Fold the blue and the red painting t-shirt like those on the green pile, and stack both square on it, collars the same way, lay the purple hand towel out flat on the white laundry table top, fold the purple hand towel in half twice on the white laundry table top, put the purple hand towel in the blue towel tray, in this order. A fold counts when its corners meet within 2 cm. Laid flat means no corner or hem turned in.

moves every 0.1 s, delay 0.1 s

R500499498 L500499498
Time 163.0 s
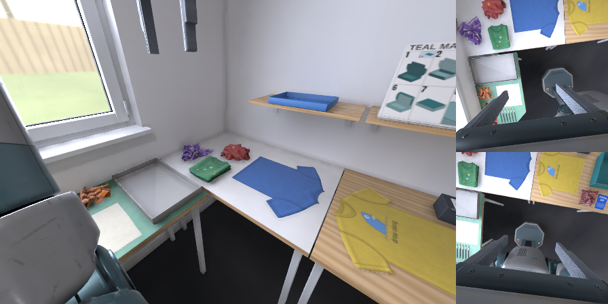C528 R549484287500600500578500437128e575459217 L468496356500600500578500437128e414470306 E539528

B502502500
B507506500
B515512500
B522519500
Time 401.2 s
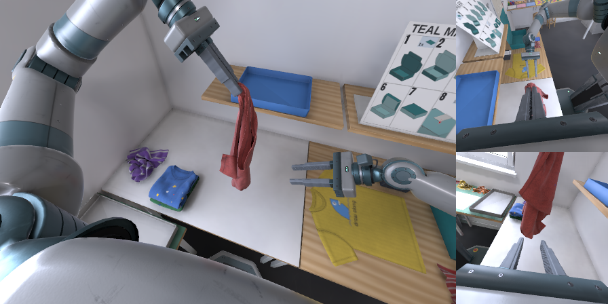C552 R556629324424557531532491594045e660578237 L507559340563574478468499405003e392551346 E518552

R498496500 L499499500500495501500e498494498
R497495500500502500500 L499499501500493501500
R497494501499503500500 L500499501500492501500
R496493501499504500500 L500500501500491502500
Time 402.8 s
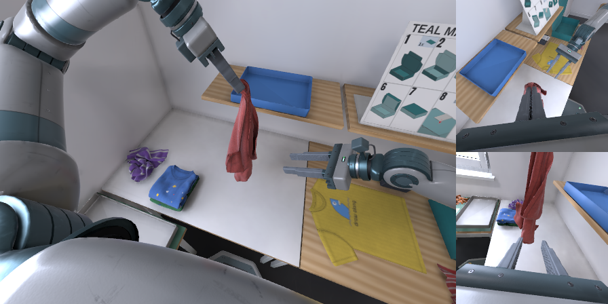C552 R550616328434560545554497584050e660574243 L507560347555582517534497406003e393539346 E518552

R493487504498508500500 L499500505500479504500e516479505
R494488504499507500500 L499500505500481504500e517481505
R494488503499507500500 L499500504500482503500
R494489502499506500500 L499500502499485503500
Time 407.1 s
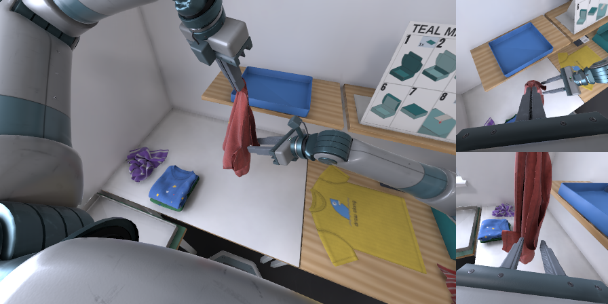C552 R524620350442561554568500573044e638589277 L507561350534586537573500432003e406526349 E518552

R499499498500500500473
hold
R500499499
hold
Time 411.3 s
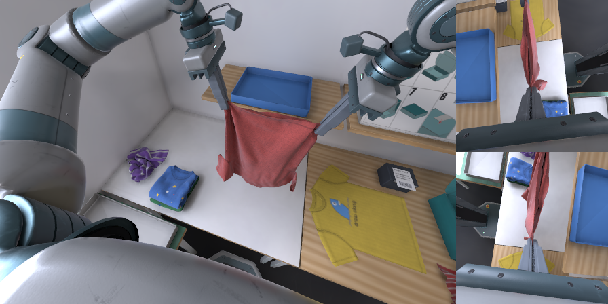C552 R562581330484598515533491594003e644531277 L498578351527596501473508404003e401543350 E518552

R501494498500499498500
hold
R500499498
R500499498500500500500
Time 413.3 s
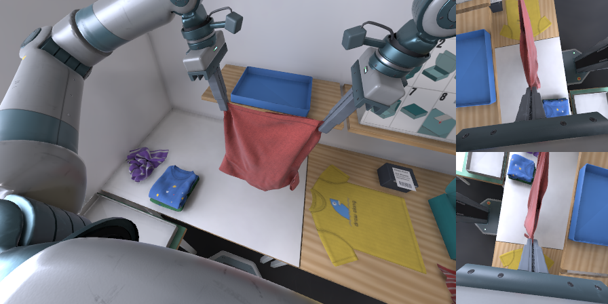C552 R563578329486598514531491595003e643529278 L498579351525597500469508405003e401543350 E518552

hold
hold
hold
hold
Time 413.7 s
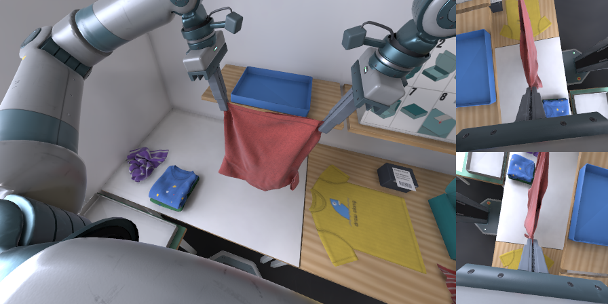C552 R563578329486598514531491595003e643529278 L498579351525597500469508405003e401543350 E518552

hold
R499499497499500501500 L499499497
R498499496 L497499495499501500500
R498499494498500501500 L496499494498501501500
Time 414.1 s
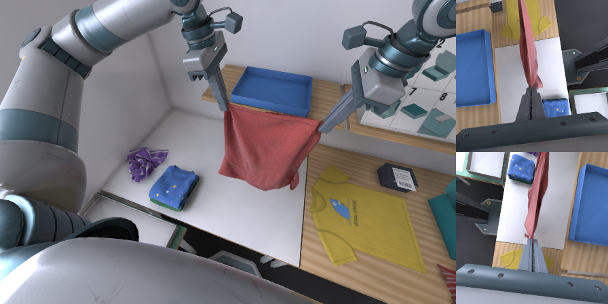C552 R563578329486598513531492595003e643529278 L498579351525597500469508405003e401543350 E518552

R498499493498500501500 L495500494497500501500
R497500493497500501500 L495500493497500501500
R497500493497500502500 L495500493497500501500
R497500492496500502500 L495499492497500501500
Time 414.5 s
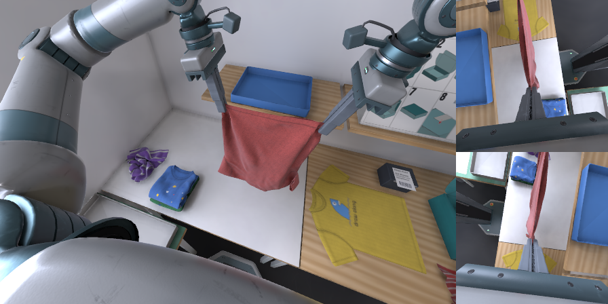C552 R562579327485598511532495595003e644530278 L496579349525597497469505405003e400543350 E518552

R497499491496500502500 L494499492496500502500
R496499490496500502500 L494499491496500502500e498497499
R495499489496500502500 L493499490495500502500
R495499489496500503500 L493499489495500501500
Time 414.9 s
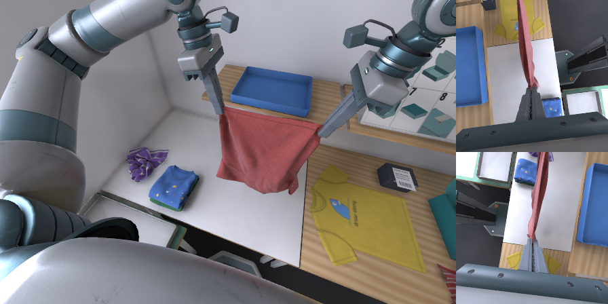C552 R561579325483598506532500595003e644530278 L494579347523597493469500405003e400543349 E518552

R494499488495500503500 L492499488495500502500
R494499487495500503500 L491499487494501502500
R493499486494500503500 L490499486494501502500
R493499484494500504500 L489499485493500502500
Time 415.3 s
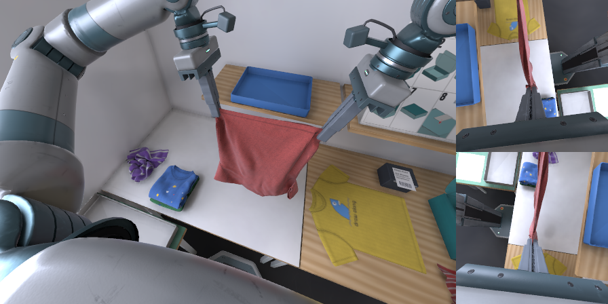C552 R559579321480598501532506595003e644531278 L492579343521597487469494405003e398543349 E518552

R492499483493500504500 L489499483493500502500
R491499481493500504500 L488499482492500503500
R491499480492500504500e501503500 L488499481492500503500
R490499479492500504500 L487500480492500503500
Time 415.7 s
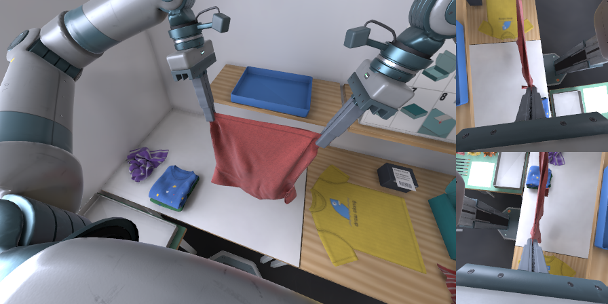C552 R556579316475597493532514594003e644532278 L488579338519596479469485406003e396543348 E518552

R490499478492500505500 L486500478491500503500
R489499477492500505500 L485499477491501503500
R488499476491500505500 L485499477490500503500
R487500474491500505500 L485499475490500504500
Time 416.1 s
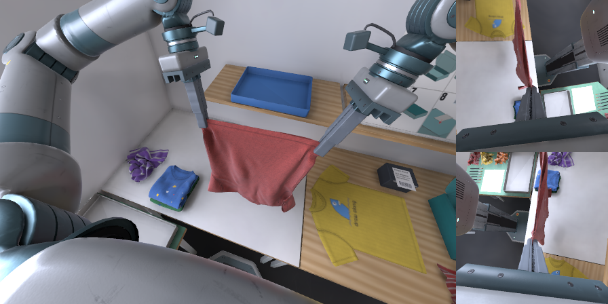C552 R553578309470594485531525592003e644533278 L483579331516594469469475408003e394544346 E518552

R486500473490500504500 L484500474490500504500
R484500471491500504500 L482500471491501504500
R483501469490500503500e498503504 L481501469491500503500
R481502467490500503500 L480502468491500503500
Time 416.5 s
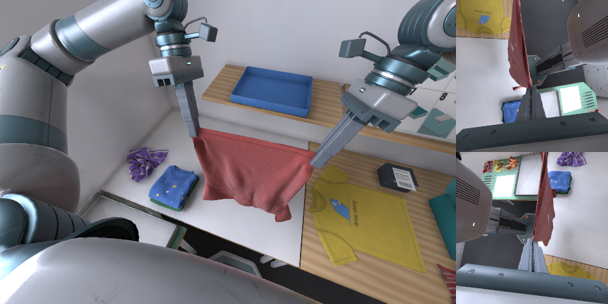C552 R548579300466591475529536589003e644535278 L478579323512591460470464411003e391546345 E518552

R480503467490500503500 L480503467491500503500
R480504467491500504500 L480504467490500503500e485504490
R481504468491500504500 L482505468490500503500
R483505469491500504500 L483506470490500503500
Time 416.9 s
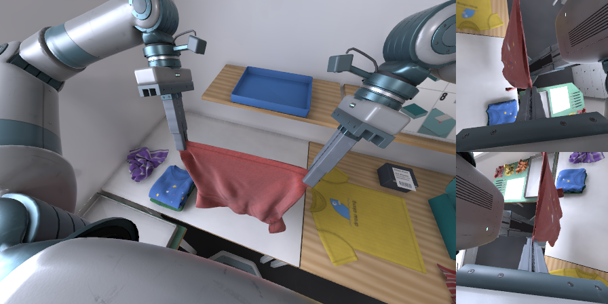C552 R541580290463586465528546584003e643536280 L471580312509586450472454416003e386547342 E518552

R485505471491500503500 L486506472491500503500
R487507475491500503500 L488506476492500503500
R490507478492500503500 L490507479492501503500
R493508483494500503500 L493508483
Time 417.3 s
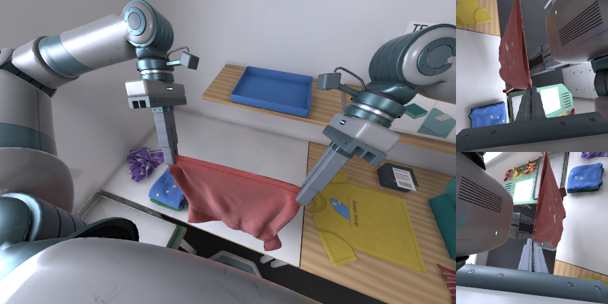C552 R536582281460581457527555579003e642540282 L467583303506581442474445421003e381550339 E518552

R495510485496500502500 L495510486496500502500
R496512487497500501500 L497512488498500501500
R497514488 L497514489
R497516490 L497516490499500500500
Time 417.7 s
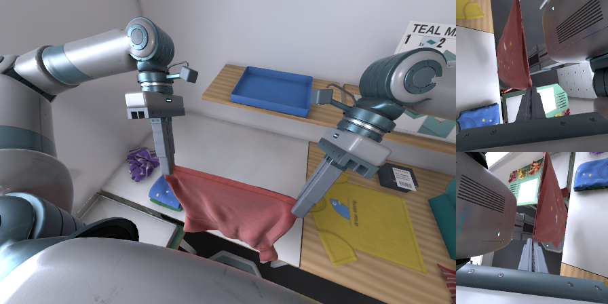C552 R534586276458578453525560576003e642544283 L465586299505578438474441424003e379552337 E518552

R498516491e500510500 L497516491
R498517492499500500500e500508500 L498517492499500500500
R499517493e500510500 L499516493
R499517494e501513500 L499516494499500501500
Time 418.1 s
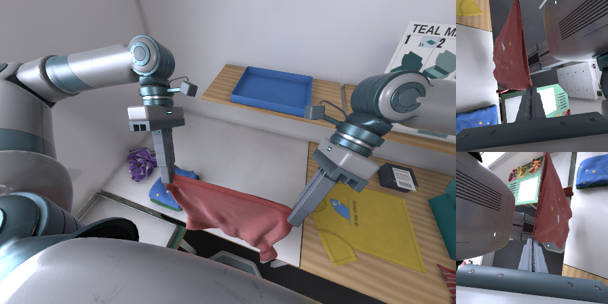C552 R533592274459577452525561575003e643547283 L464592297505578437474440424003e378555336 E518552

R499515495500500501500e502511499 L499515495
R499515495e500512498 L499515495
R500514496 L499514496
R500513496499500500500 L499513497500500500500
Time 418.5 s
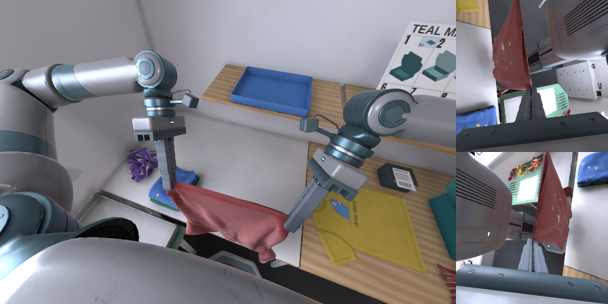C552 R533597272458577452525561575003e643551283 L464598295504577436475439425003e377559335 E518552

R500512497 L499512497
R500511497 L500511498
R500510498 L500510498
R500510498 L500510498
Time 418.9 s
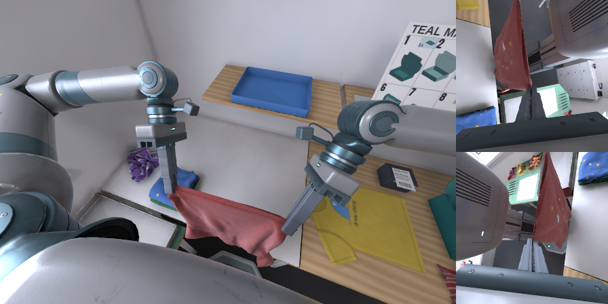C552 R533602272458576451525562575003e643555283 L463602295504577436475439425003e377561335 E518552

R500509498 L500509498
R500506498
hold
hold
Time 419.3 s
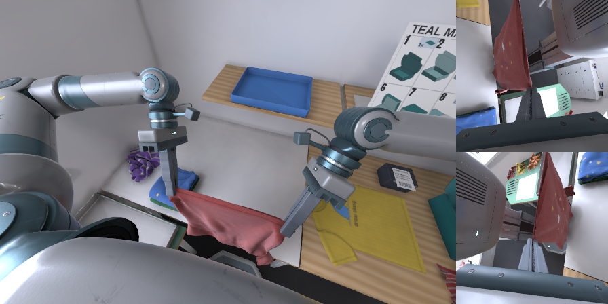C552 R533605272458576451525562575003e643557283 L463605295504577436475439425003e376563334 E518552

hold
hold
hold
R501500498 L501500499
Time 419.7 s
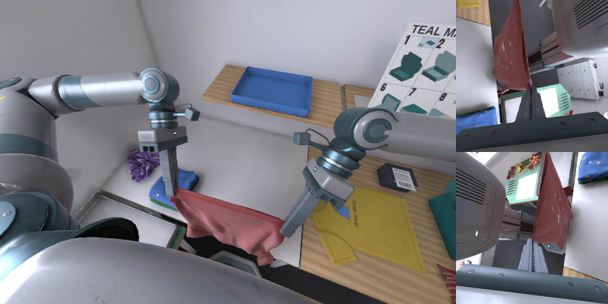C552 R533605272458576451525562575003e643557283 L463605295504577436475439425003e376563334 E518552

hold
hold
hold
hold
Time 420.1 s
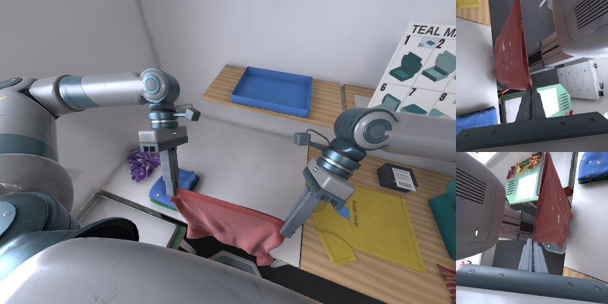C552 R533605272458576451525562575003e643557283 L463606295504577436475439425003e377563334 E518552

R501499499
hold
hold
hold
hold
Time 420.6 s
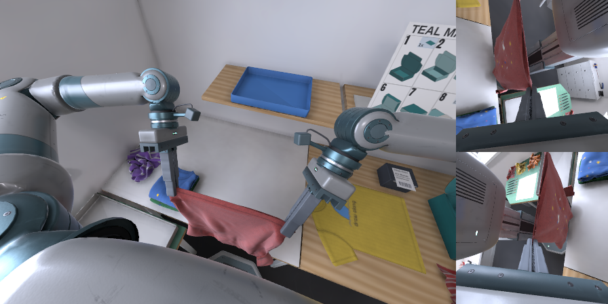C552 R533605272458576451525562575003e643557283 L463606295504577436475439425003e377563334 E518552

hold
hold
hold
hold
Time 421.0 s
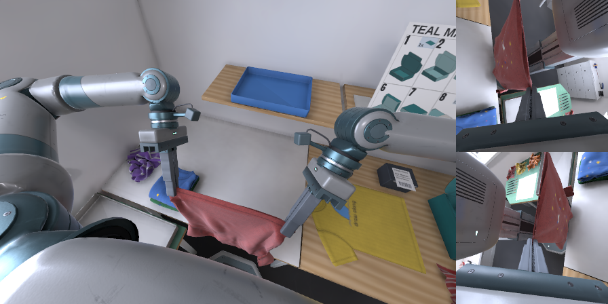C552 R533605272458576451525562575003e643557283 L463606295504577436475439425003e377563334 E518552

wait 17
R502502501 L502501501
R503504504 L503503504
R504506506501500500500 L504506507
R505507508 L504507508501500500500
R505509510502500499500 L505509510
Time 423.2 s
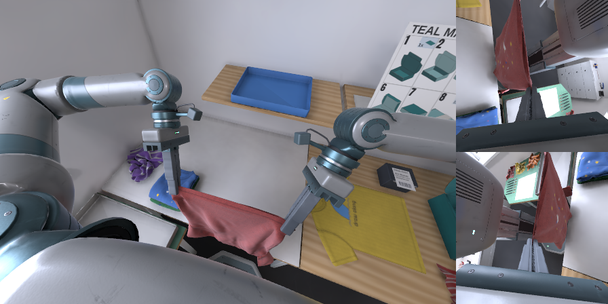C552 R534607273458577451525561575003e643558282 L464607297504577436475439425003e377563335 E518552

R506510511 L506510511502500499500
R507512513502500499500 L508512513502499499500
R509514515503500499500 L509513515503499499500
R511516517503500499500 L511515517
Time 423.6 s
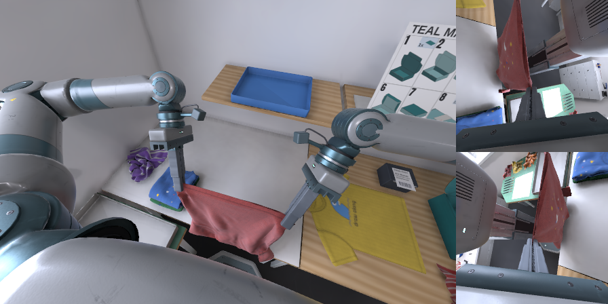C552 R536610278459578452525560576003e643560282 L466611301505578438475441424003e379565336 E518552

R512518519504500499500 L512517519503500499500
R514520521504500499500e502505496 L514520521503500499500
R515521522504500499500 L515521522504500499500e514507509
R518523523504500499500 L517523523504500499500
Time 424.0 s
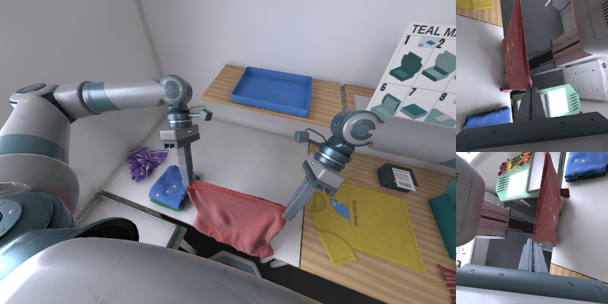C552 R540617285460580455526557578003e644562280 L471617308506580440474443422003e382568338 E518552

R520524524505500498500 L519524524505500499500
R522525524505500498500 L521525524505500498500
R522526524505500498500 L522526524506500498500
R522526524505500498500 L522526524506500498500
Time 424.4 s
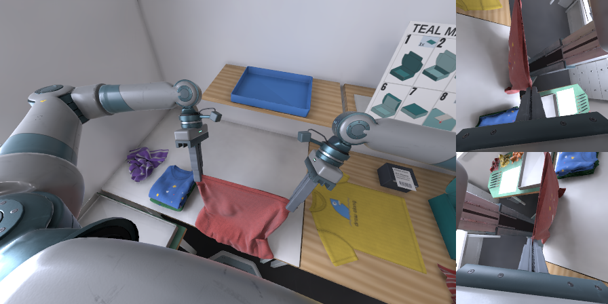C552 R546624293461583459526552581003e645564278 L477625316507582444473447420003e387571341 E518552

R521526524506500498500 L521526524506499498500
R520525523506500498500 L520525523506499498500
R519525522506500498500 L518525522506500498500
R518523521506500498500e500505498 L517523520506500498500
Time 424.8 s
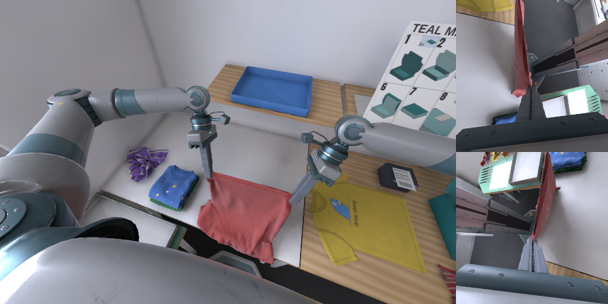C552 R553633301462585464527547584003e646568275 L484634324509585448473452416003e393575343 E518552

R516522520506500498500e500503499 L515521519506500498500
R514520518505500498500 L514519517505500499500
R512518516505500498500 L512518516505500499500
R511515513504500498500 L511516514504500499500
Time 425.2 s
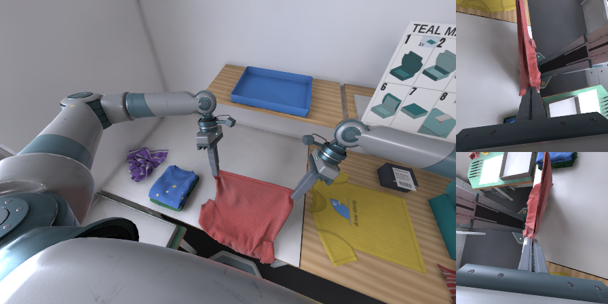C552 R558641308464588469528542586003e647569275 L489641331510588453471458414003e398578345 E518552

R510513511504500499500 L509514512504500499500
R508511509503500499500 L507511510503500499500
R507510509503501499500 L506510508503500499500
R506509508 L505508507503500499500
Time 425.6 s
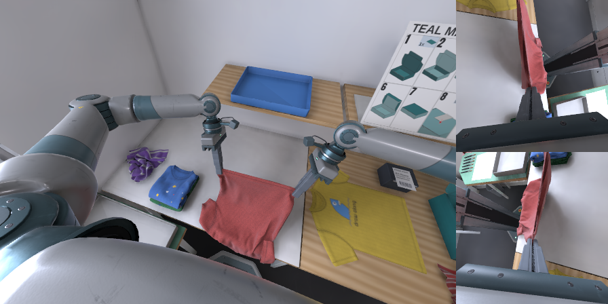C552 R561646312465590472528538588003e646571274 L492646335511589457471461413003e401581346 E518552

R505507506502500499500 L505507506
R503505504 L503504504
hold
R500500500501500500500
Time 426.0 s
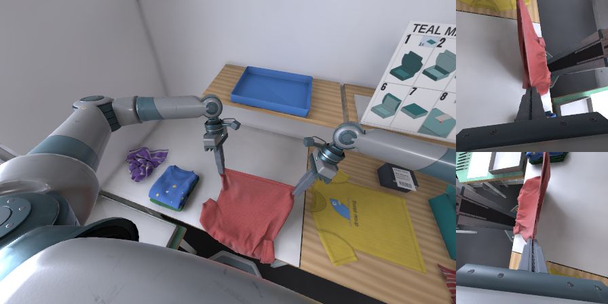C552 R563648315466590474529536589003e646572274 L493648337512590458471463412003e403582346 E518552

hold
hold
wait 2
R501502501501500500500 L501503501501500499500
R502505503502500499500 L502506504502500499500
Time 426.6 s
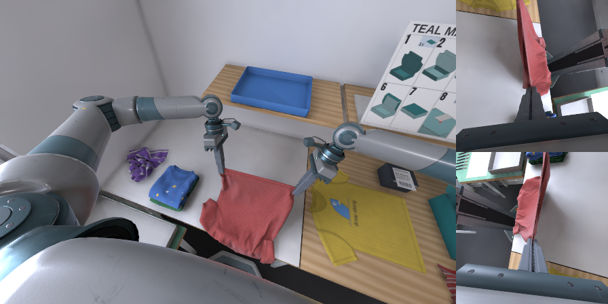C552 R563648315466590474529536589003e646572274 L494648338512590459471463412003e403582346 E518552

R503509506503500499500 L502509506503500499500
R504510508503500499500 L503510508504499499500e503500501
R504512509504500499500 L503512510505499499500
R505514511505500498500 L504513512505500498500
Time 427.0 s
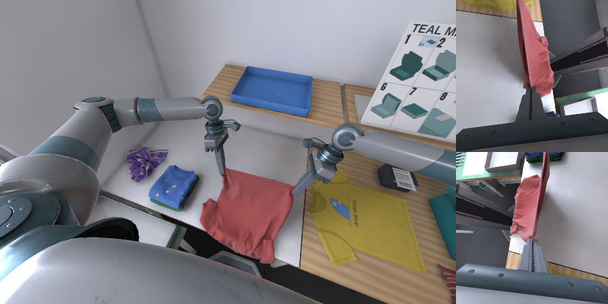C552 R564651317467591476529534590003e646573274 L494651339513591461470466411003e403583346 E518552

R506517513506501498500 L505516514506500498500
R506519515506501498500 L506519515506500498500
R507522517507500497500 L507522518507500498500
R508525520508500497500 L507525520508500498500
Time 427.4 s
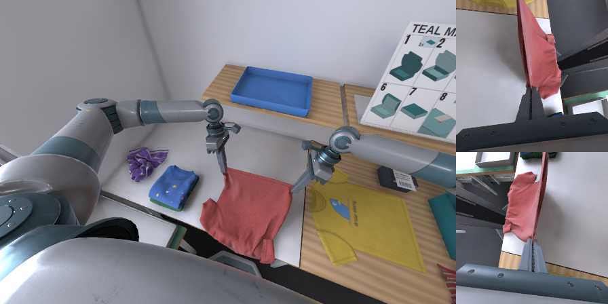C552 R566657321468593482530528591003e645575274 L496657344515593466470472409003e404584346 E518552

R509527522509500497500 L507527523509500497500
R509529524509501497500 L508529524510500497500
R509531525509501497500e492513505 L509531526509500497500
R509533526509500497500e491512507 L509533526509500497500
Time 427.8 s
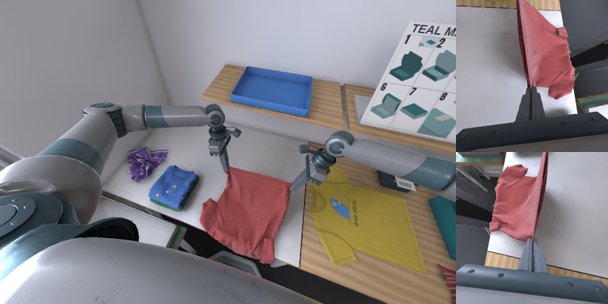C552 R568666329471595490531519593003e644580275 L499666352517595475469481407003e406588345 E518552

R509534526508500497500e490514507 L508534526508499497500
R510534526508500497500 L508534527509499497500
R510531526508500497500 L508532527508500497500
R509529526508500498500 L508529526508500498500
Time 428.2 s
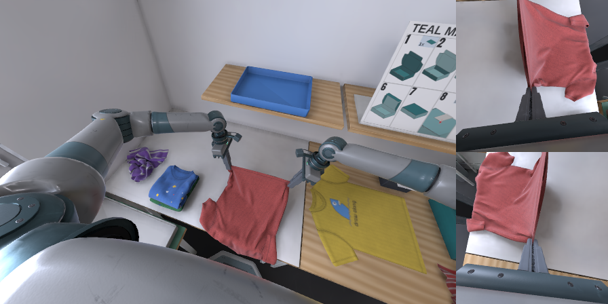C552 R571677338474597498531510594003e640584277 L502677361520596483469490405003e409593344 E518552

R509526525506500498500 L508526526506500498500
R509523525 L508523524
R508520523503500499500 L508520523503500499500
R508517522 L507517522
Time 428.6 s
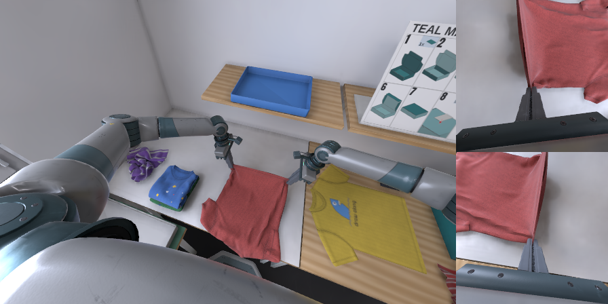C552 R574687347476597505531503595003e636589279 L504687370522597489469497405003e414597344 E518552

R507514519502500499500 L506514520503500500500
R506512517502501499500 L506512517
R505510514 L505509514
R505508513502500499500 L504508512e515502502
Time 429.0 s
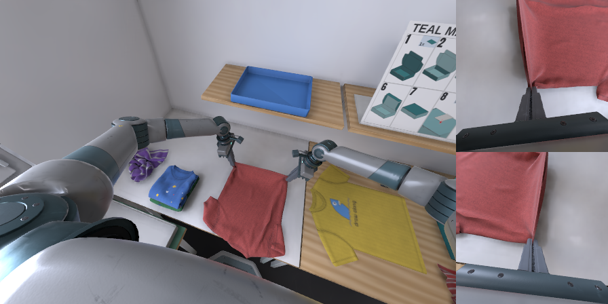C552 R577692353476597506531502595003e632592282 L507692377523597491469499405003e420600344 E518552

R504506511 L503506511501499499500e513501502
R504505509 L503505510
R502503506 L502503507
L501501503501500500500
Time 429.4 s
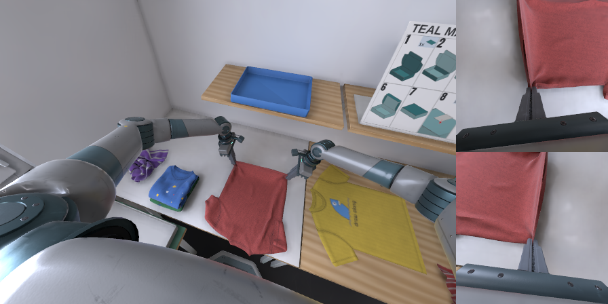C552 R578696358477597507531500595003e629594284 L508696381523597492469500405003e423601345 E518552

hold
hold
hold
hold
